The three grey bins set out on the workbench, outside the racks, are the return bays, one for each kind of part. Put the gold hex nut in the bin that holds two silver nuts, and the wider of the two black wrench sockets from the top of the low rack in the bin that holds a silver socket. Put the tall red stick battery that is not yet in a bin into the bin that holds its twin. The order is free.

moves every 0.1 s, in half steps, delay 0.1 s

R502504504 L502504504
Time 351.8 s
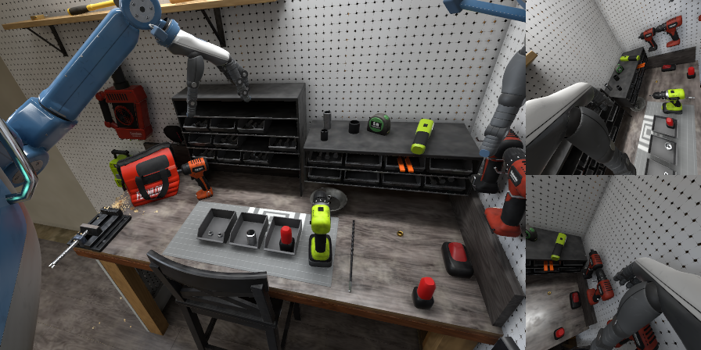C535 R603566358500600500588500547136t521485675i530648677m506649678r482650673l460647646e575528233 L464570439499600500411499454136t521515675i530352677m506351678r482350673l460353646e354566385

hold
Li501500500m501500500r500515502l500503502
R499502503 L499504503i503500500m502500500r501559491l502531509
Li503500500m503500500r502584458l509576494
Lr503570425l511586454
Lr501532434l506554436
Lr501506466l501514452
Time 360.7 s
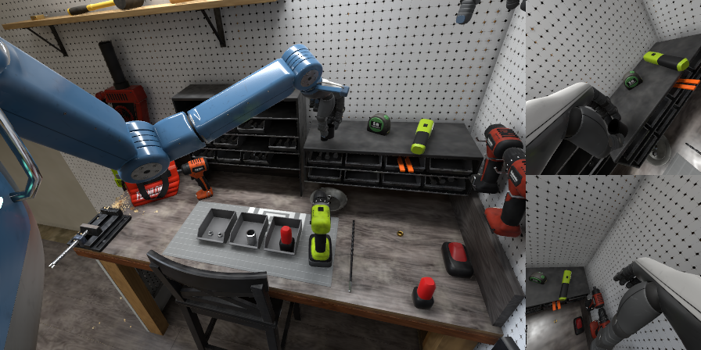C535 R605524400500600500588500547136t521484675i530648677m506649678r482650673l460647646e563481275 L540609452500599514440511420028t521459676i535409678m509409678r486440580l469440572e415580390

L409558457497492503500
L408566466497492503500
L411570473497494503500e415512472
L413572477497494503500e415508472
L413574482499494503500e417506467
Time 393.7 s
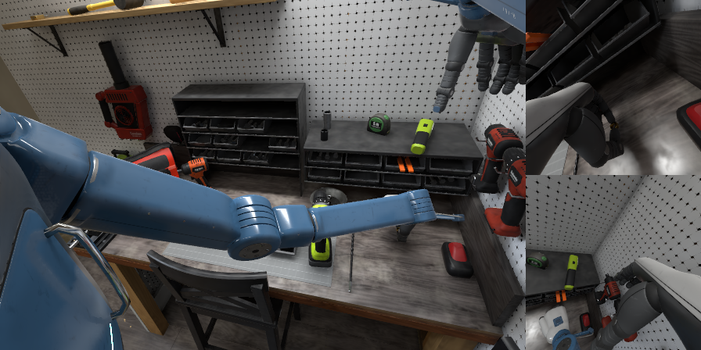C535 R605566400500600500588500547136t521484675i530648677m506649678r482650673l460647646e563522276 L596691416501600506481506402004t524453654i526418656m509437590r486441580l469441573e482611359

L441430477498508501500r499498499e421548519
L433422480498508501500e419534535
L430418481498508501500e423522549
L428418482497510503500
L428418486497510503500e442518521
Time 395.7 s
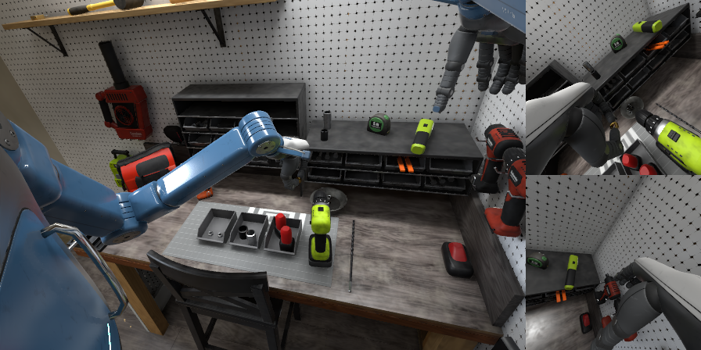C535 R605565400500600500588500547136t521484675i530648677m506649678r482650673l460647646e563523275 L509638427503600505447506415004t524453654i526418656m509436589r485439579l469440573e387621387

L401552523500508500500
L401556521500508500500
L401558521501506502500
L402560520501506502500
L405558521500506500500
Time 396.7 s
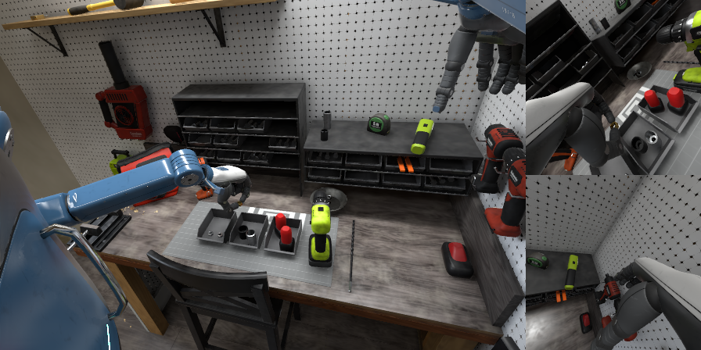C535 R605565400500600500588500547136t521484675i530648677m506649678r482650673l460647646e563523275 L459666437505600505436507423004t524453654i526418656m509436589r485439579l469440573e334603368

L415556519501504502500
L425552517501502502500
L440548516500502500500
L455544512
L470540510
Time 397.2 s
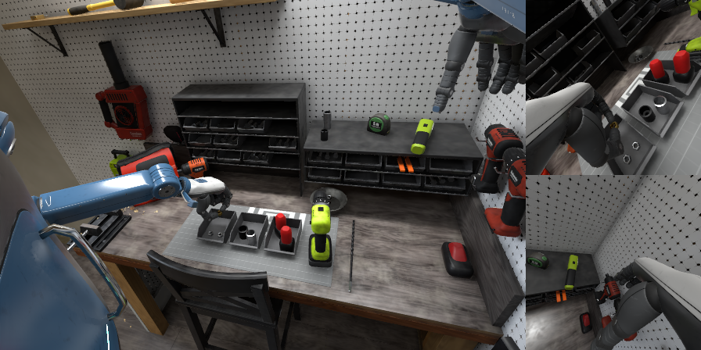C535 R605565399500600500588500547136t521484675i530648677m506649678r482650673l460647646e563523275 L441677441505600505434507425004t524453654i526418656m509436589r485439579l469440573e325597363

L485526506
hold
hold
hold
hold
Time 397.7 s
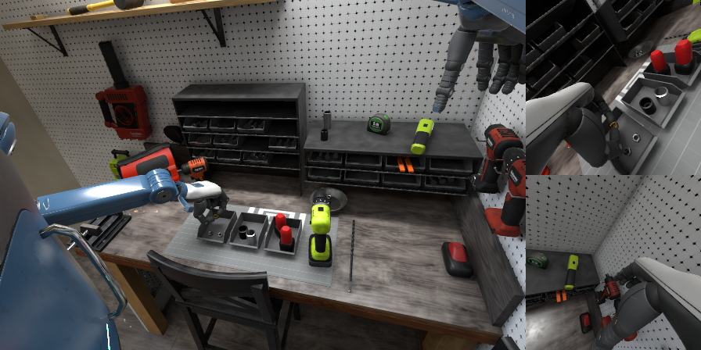C535 R605565400500600500588500547136t521484675i530648677m506649678r482650673l460647646e563523275 L438680441504600505434507425004t524453654i526418656m509436589r485439579l469440573e324596361

hold
L503506503
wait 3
L502518504
L504536505
L504554505
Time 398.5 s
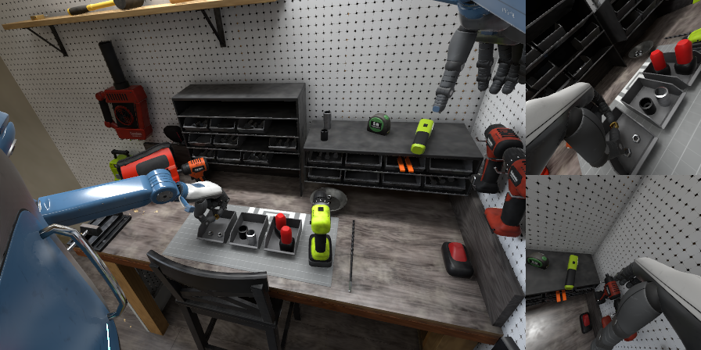C535 R605565399500600500588500547136t521484675i530648677m506649678r482650673l460647646e563523275 L439682442504600505434507425004t524453654i526418656m509436589r485439579l469440573e325597361

L502558506
L500554504e513518495
L500542504e509514496
L498530501e507510495
L500520500e504508494
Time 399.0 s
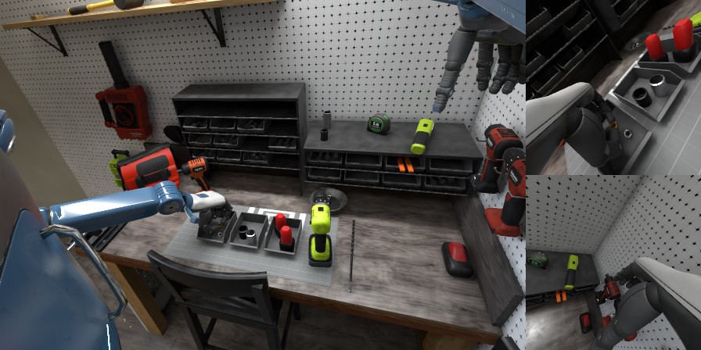C535 R605565400500600500588500547136t521484675i530648677m506649678r482650673l460647646e563523275 L439695442504600505434506425004t524453654i526418656m509436589r485439579l469440573e329603361

hold
L501506502
hold
hold
Lt501495498i501504499
Lt500498500i500501500
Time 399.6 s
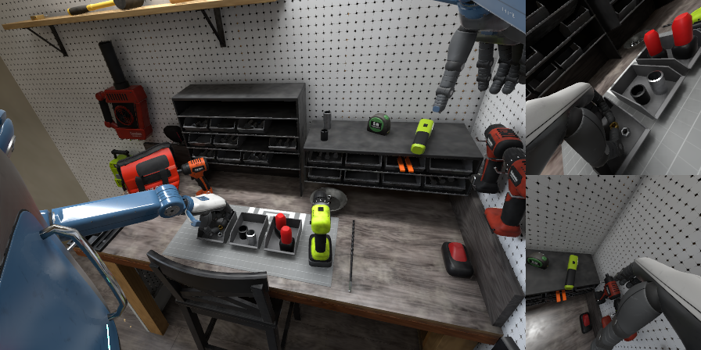C535 R605565400500600500588500547136t521484675i530648677m506649678r482650673l460647646e563523275 L439696442504600505434507425004t524453654i526418656m509436589r485439579l469440573e329603360

Lt500501500i500500499
Li500500499
Lt500501499i500499499
Lt500501500
Lt500503500i499497500
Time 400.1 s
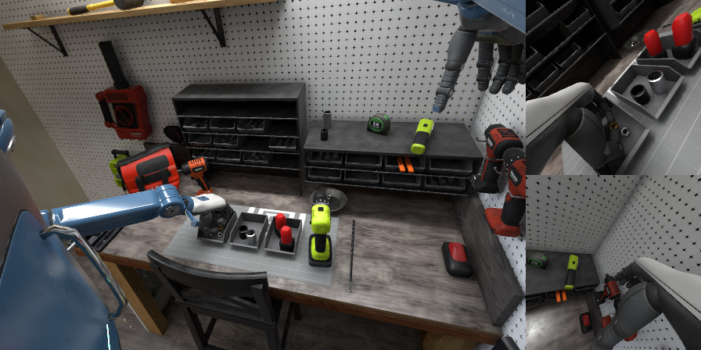C535 R605565399500600500588500547136t521484675i530648677m506649678r482650673l460647646e563523275 L439696442504600505434507425007t524455654i526417656m509436589r485439579l469440573e329603360

Lt500505500i499496500
Lt500503500i499495500m500501504r500501502l500501502
Lt501500500m500502509r500500505l501503507
L501502502t500498500m500503511r500502505l501502505
L501490502m500501510r500503509l501502507
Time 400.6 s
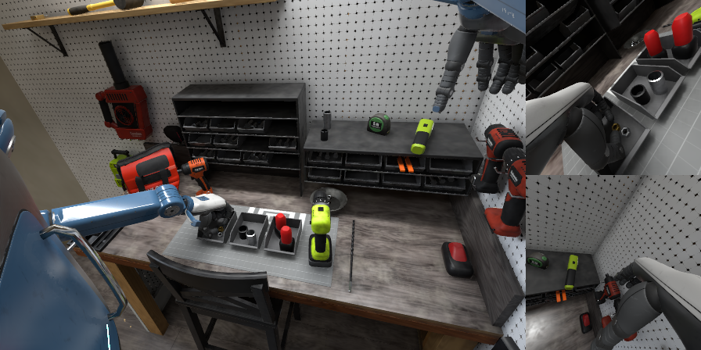C535 R605565399500600500588500547136t521484675i530648677m506649678r482650673l460647646e563523275 L439696442504600505434507425013t524458654i525411656m509437593r485440582l468442575e329603360

L501474502m500500503l501501505
L501454502m500500503r500499505l501502504
L499438503m500500503r500500503l501500502
L501418502r500500503l501500502
L501404502m500499502r500501502
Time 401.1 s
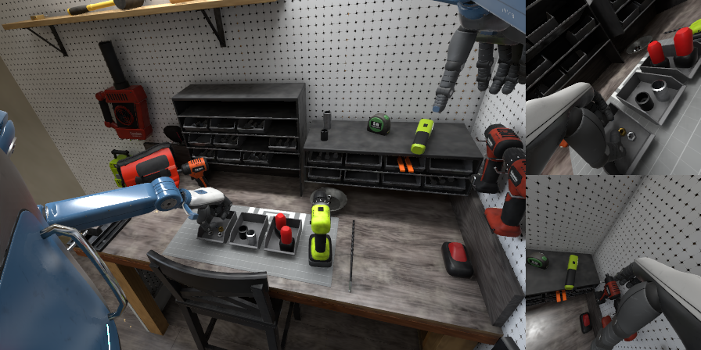C535 R605565400500600500588500547136t521484675i530648677m506649678r482650673l460647646e563523275 L439684442505600505434507425010t524457654i525410656m509439604r486442592l470444583e325597362

L501400502
L499404503m500499501e476448525
L501416502e479454524
L501434502e486464519
L502464504e494480513
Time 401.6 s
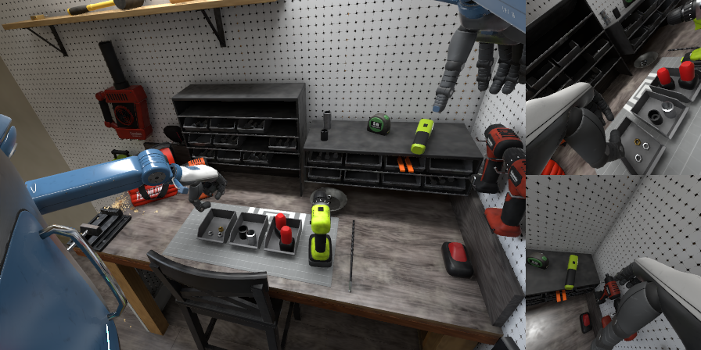C535 R605565399500600500588500547136t521484675i530648677m506649678r482650673l460647646e563523275 L439659442505600506434507425011t524457654i525410656m509438605r486442593l470444584e319587365

Le497488510
L502504504
hold
hold
hold
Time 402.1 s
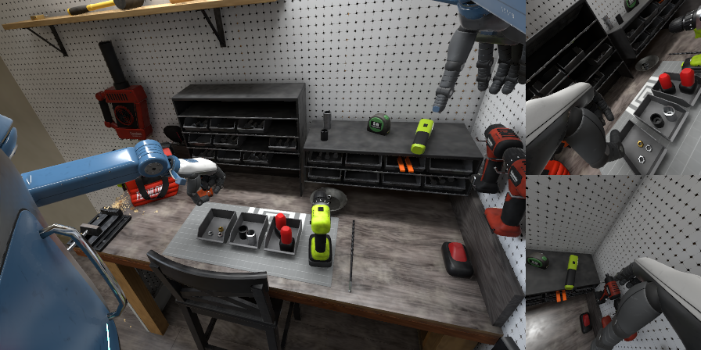C535 R605565400500600500588500547136t521484675i530648677m506649678r482650673l460647646e563523275 L439656442504600505434507425011t524457654i525410656m509438605r486442593l470444584e319586367

hold
hold
hold
hold
hold
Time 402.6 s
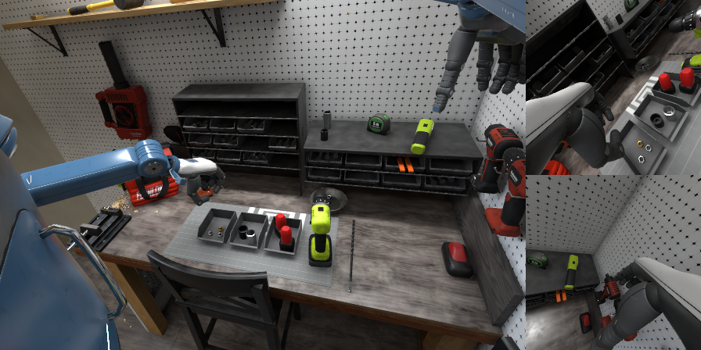C535 R605565399500600500588500547136t521484675i530648677m506649678r482650673l460647646e563523275 L439656442504600505434507425011t524457654i525410656m509438605r486442593l470444584e319586367

hold
hold
hold
hold
hold
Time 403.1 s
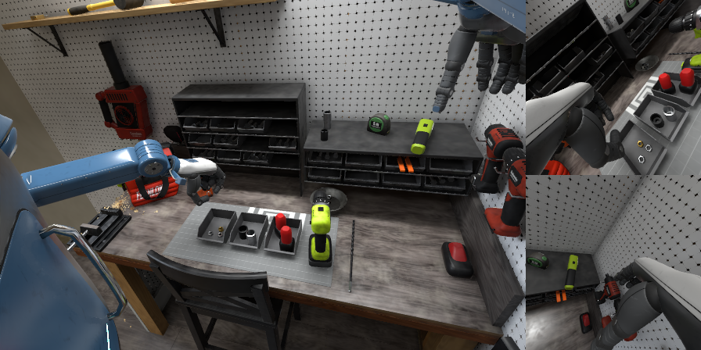C535 R605565400500600500588500547136t521484675i530648677m506649678r482650673l460647646e563523275 L439656442504600505434507425011t524457654i525410656m509438605r486442593l470444584e319586367

done
